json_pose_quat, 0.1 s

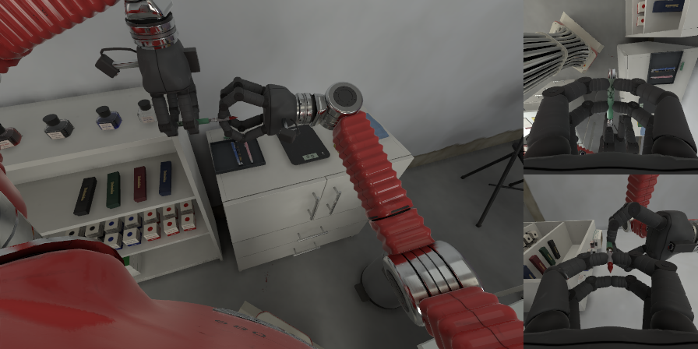R 372 284 1222, -54 84 0, 1 0 100, 2, tips 18 -9 130, 18 9 131, -18 6 129, -18 -6 129. L 321 322 1213, 1 -1 -100, 79 61 0, 3, tips 19 10 129, 18 -9 129, -18 -10 129, -18 10 129. Camera 83 36 1490, 56 30 -77, 47 -88 0
{"right": {"position": [0.372, 0.284, 1.222], "rotation": [0.203, 0.198, -0.678, -0.679], "gripper": 0.002, "thumb": [0.018, -0.009, 0.130], "index": [0.018, 0.009, 0.131], "middle": [-0.018, 0.006, 0.129], "ring": [-0.018, -0.006, 0.129]}, "left": {"position": [0.321, 0.322, 1.213], "rotation": [0.006, 0.442, 0.897, -0.004], "gripper": 0.003, "thumb": [0.019, 0.010, 0.129], "index": [0.018, -0.009, 0.129], "middle": [-0.018, -0.010, 0.129], "ring": [-0.018, 0.010, 0.129]}}

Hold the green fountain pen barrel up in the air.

{"right": {"position": [0.369, 0.289, 1.222], "rotation": [0.202, 0.197, -0.678, -0.679], "gripper": 0.000, "thumb": [0.018, -0.002, 0.126], "index": [0.018, -0.004, 0.123], "middle": [-0.018, -0.004, 0.123], "ring": [-0.018, 0.004, 0.123]}, "left": {"position": [0.321, 0.321, 1.213], "gripper": 0.000, "thumb": [0.019, 0.006, 0.127], "index": [0.018, -0.002, 0.126], "middle": [-0.018, -0.002, 0.125], "ring": [-0.018, 0.002, 0.125]}}
